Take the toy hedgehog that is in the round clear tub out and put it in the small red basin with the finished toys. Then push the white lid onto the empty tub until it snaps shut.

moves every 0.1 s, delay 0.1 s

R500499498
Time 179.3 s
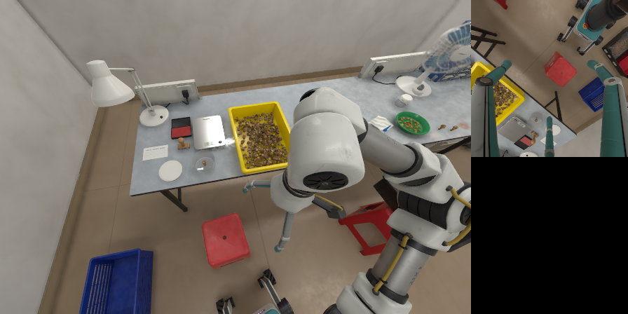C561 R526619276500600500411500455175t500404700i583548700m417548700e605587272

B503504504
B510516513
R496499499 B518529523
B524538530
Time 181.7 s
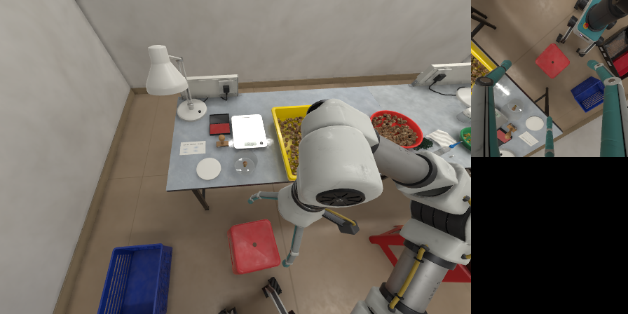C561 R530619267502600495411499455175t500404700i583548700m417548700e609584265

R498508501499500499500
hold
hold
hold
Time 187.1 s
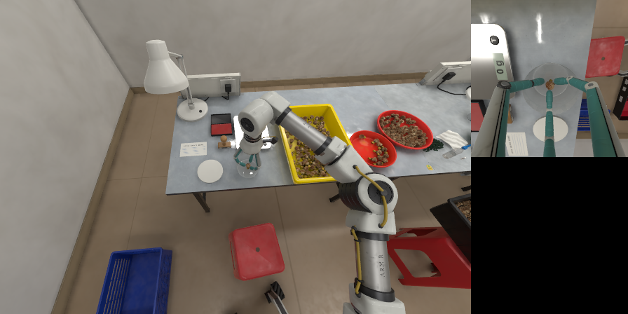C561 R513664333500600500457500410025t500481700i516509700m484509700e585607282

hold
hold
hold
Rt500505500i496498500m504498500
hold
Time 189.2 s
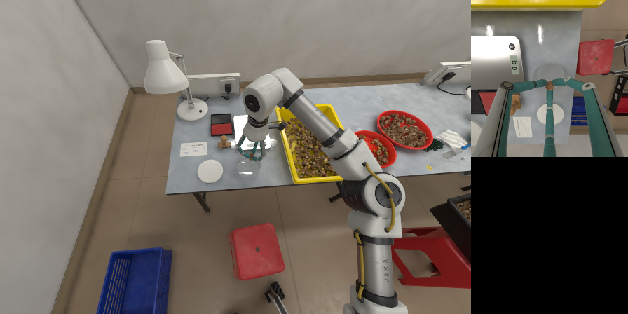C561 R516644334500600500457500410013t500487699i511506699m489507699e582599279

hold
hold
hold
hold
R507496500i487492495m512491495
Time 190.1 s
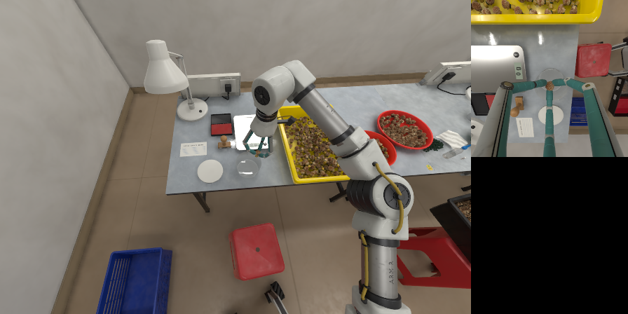C561 R523640335500600500457500410013t500487699i511506699m489506699e585598278

R563488507502500499500
R567491507503500498500
R569494508504500498500
R569497508504500498500
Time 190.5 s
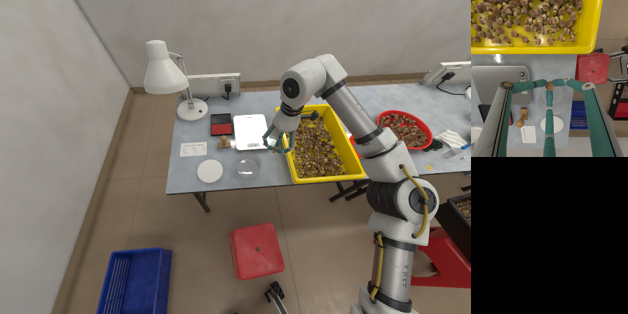C561 R541637338501600502457502410013t500487699i511506699m489506699e598597275

R570498508504500498500
R570498507504500497500
R569498507504500497500
R569498507505500497500
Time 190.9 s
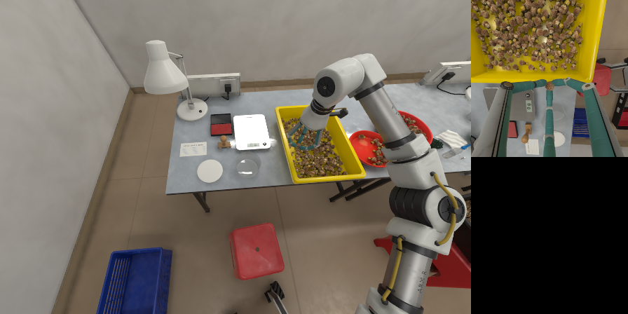C561 R563636341503600506457507410013t500487699i511506699m489506699e612599271

R569498507505500497500e533509485
R570499507505500497500e531508485
R570499508504500497500e528509484
R569499508504500498500e525510486
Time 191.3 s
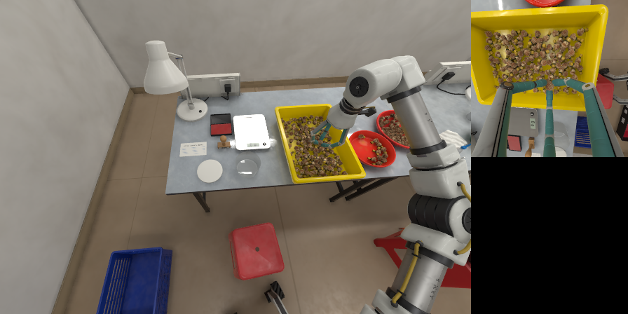C561 R585637345505599511457512411013t500487699i511506699m489506699e623602266

R569499508504500498500e522513489
R569499507505500497500e520514492
R570498507505500497500e518517493
R570498507505500497500e515516495
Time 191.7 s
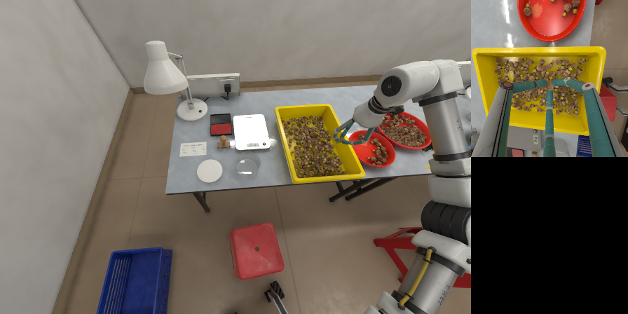C561 R607637348507599515457517411013t500487699i511506699m489506699e631606262

R570499507504500497500e512513494
R569501507505500497500e511514497
R568505507504501497500e509513495
R564515506e508516497
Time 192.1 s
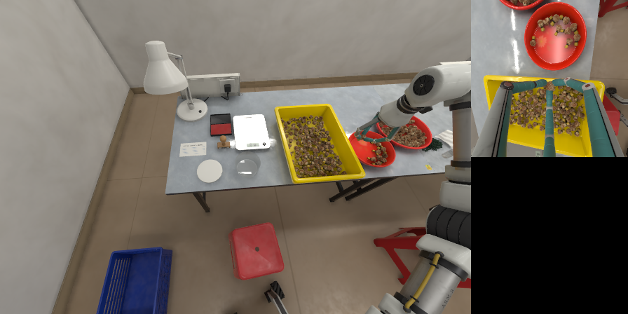C561 R630637351509597520458522412013t500487699i511506699m489506699e636610259

R558526506502500498500e509516497
R544537505e511520496
R531543503501500499500i487491494e513522492
R518543500
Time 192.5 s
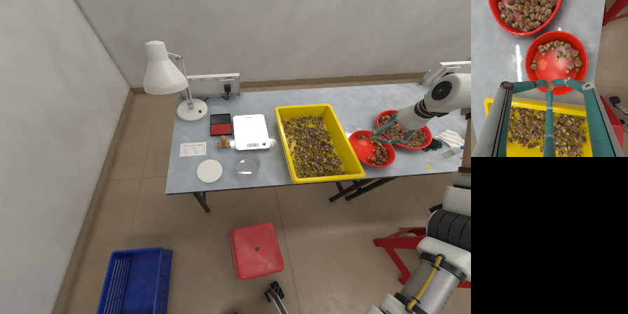C561 R649644354511597522458525413013t500487699i511506699m489506699e640615257

R509541499
R503536499
R500531498501500500500
R500524498
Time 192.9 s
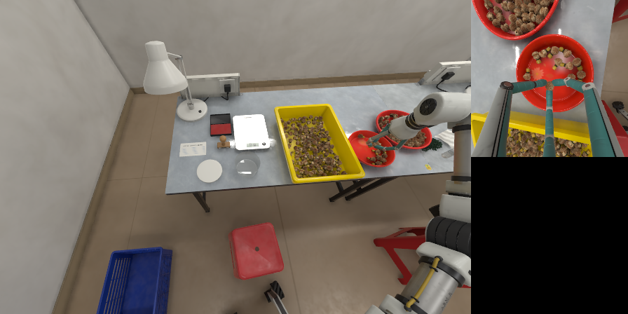C561 R653658355512597523458526413013t500487699i511506699m489506699e644622254

R499517498
R499509498
hold
hold
